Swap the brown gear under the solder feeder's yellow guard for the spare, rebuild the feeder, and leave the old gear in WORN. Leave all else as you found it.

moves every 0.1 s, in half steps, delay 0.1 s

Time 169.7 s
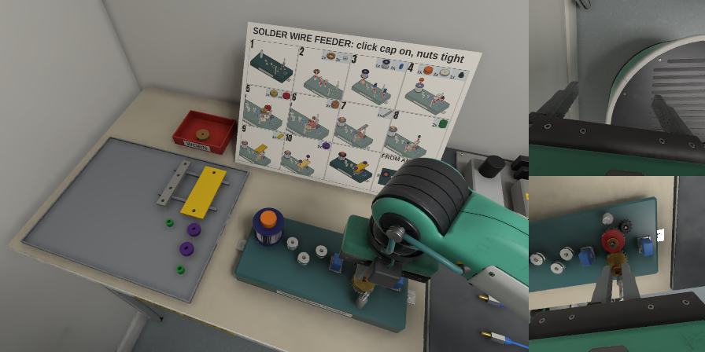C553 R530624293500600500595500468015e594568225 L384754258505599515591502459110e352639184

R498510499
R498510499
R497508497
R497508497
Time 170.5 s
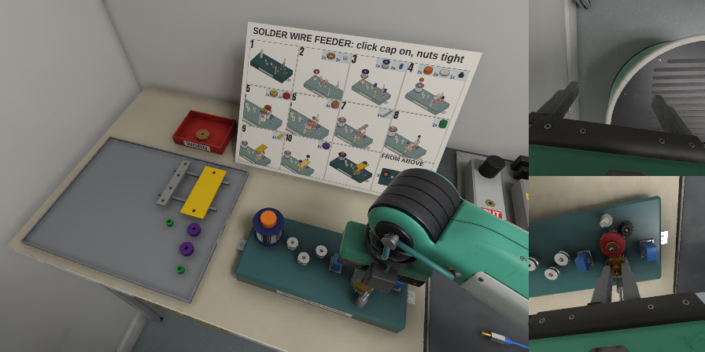C553 R531629293500600500595500468015e594569225 L384754258505599515591502459110e352639184

hold
R497500497500500500514
hold
R498496499
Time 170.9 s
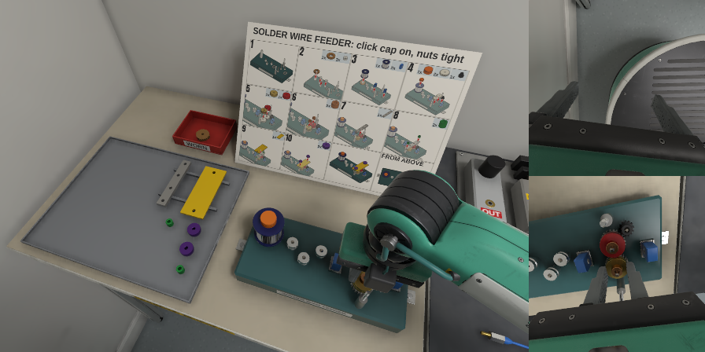C553 R530629293500600500595500468029e594570225 L384754258505599515591502459110e352639184

R498480499
R498458499500500500509e504478502
R484436506
R465422520
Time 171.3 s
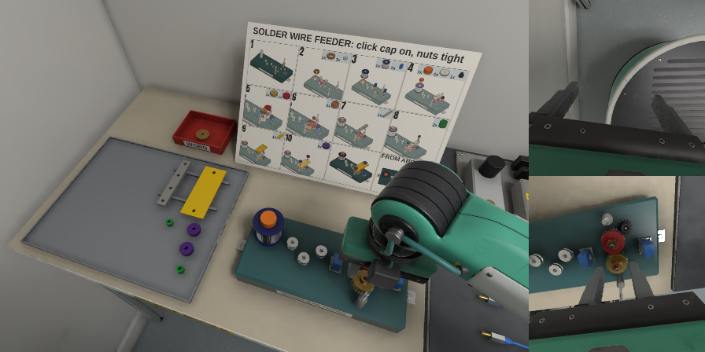C553 R529621294500600500595500468038e594566227 L384754258505599515591502459110e352639184

R437432541
R410452560
R391474567
R385488571
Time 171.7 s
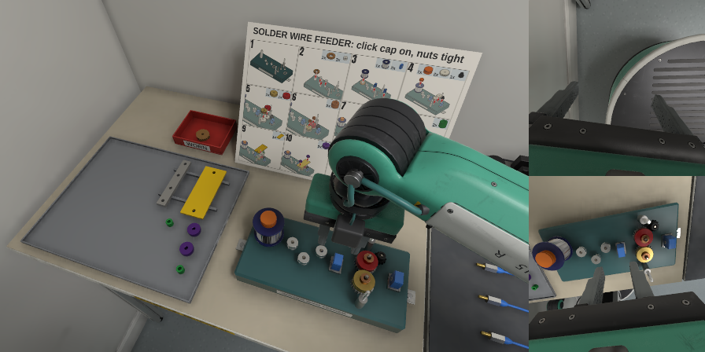C553 R512610305500600500595500468038e585566249 L384754258505599515591502459110e352639185

R386494569
R389498568e413500609
R389498568
R387498572
